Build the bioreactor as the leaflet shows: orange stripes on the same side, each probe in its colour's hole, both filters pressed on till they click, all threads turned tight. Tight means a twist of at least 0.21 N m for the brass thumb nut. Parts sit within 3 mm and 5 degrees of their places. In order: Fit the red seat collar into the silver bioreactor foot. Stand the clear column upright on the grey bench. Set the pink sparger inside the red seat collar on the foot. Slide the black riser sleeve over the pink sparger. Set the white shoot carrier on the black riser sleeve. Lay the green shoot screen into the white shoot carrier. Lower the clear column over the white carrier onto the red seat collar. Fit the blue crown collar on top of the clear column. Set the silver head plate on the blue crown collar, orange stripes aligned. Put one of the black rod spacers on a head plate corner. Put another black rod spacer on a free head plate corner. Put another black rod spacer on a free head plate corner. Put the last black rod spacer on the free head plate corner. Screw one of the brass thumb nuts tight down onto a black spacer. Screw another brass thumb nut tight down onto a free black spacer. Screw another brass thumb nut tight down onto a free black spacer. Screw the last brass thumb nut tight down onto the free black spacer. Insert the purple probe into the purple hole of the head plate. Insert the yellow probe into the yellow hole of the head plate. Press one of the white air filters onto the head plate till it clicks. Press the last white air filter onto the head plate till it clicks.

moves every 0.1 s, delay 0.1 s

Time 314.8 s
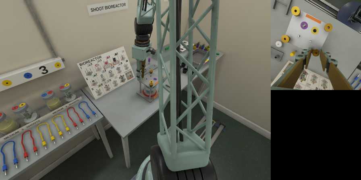C544 R507637432500600500455500411033e518461358

hold
hold
R500500500500509500500
R500500500500525500500
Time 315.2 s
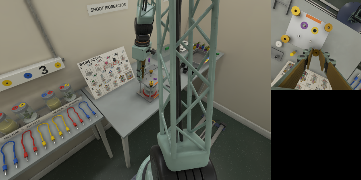C544 R507637432500600500455500411025e518461358

R500500500500537500500
R500500500500541500500
R500500500500541500500
R500500500500540500500
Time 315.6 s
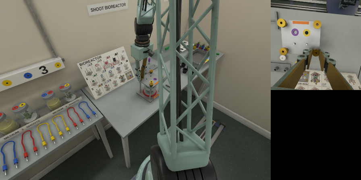C544 R507637432500600500419500442025e518461358

R500500500500540500500
R500500500500540500500
R500500500500540500500
R500500500500540500500
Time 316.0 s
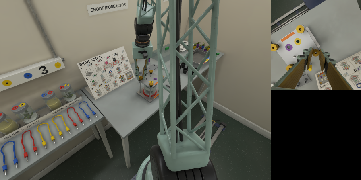C544 R507637432500600500400500498025e518461358

R500500500500541500500
R500500500500541500500
R500500500500540500500
R500500500500540500500
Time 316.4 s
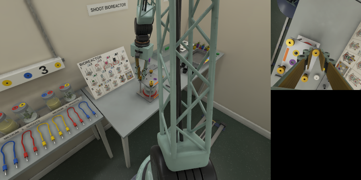C544 R507637432500600500417500556025e518461358

R500500500500540500500
R500500500500540500500
R500500500500540500500
R500500500500541500500
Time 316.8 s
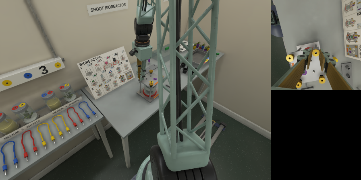C544 R507637432500600500464500593025e518461358

R500500500500541500500
R500500500500540500500
R500500500500540500500
R499500500500539500500
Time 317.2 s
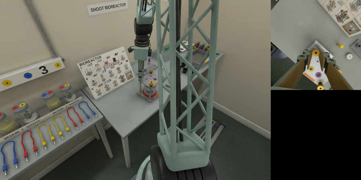C544 R508637432500600500523500597025e518461358

R499500501500526500500
R500500500500511500500
hold
R500500500500501500494
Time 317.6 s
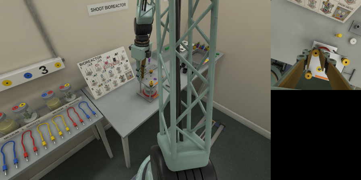C544 R507637432500600500558500582027e518461359

hold
R500500500500500500513
hold
hold
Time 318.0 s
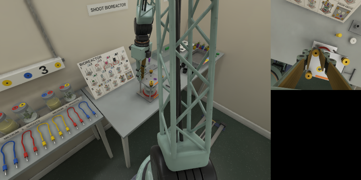C544 R507637432500600500558500582027e518461359

hold
hold
hold
R500499500
R500491500
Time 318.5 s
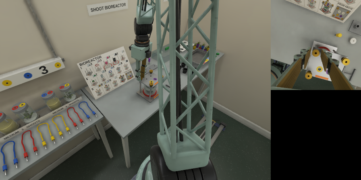C544 R507637432500600500558500582040e518461359

R500482501
R502479507
R504482516
R508488530500499500500
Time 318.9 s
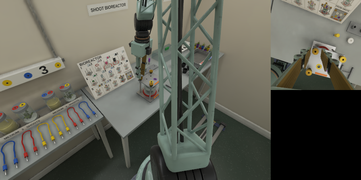C544 R508631433500600500558500582040e518459355

R511493542500498500500
R513501551
R513505553500499500500
R513507552501498500500
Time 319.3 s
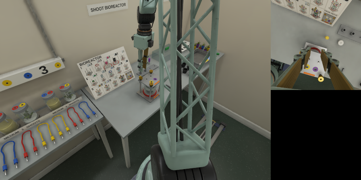C544 R512627449500600499556501583040e521463363

R513509552
R513511552502498499500
R513513552502498499500
R513513552502498500500
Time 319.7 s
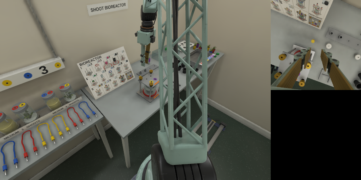C544 R517631471500600498554502584040e523475379

R513514552503498500497
R513514552503498500497
R513515551
R513516551502499499500
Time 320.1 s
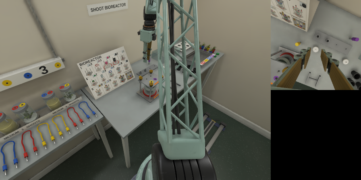C544 R522636494500600498552502586038e526489395

R513517551503498499500
R512517551
R513517551503498500500
R512519552
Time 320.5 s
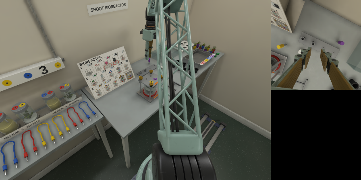C544 R527642515500600498550502587037e528507410

R513520550502498500500
R512518545
R510518540
R507515529503499499500
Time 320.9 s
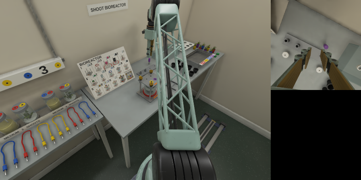C544 R532649535500600497547503588037e531532424

R504512520
R502506510
hold
R500500501
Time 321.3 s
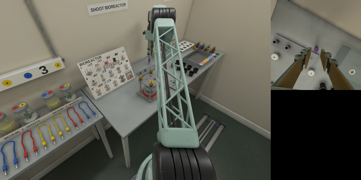C544 R534654544500600499547501588037e532546430

hold
R500502500
R499508500
R497517501
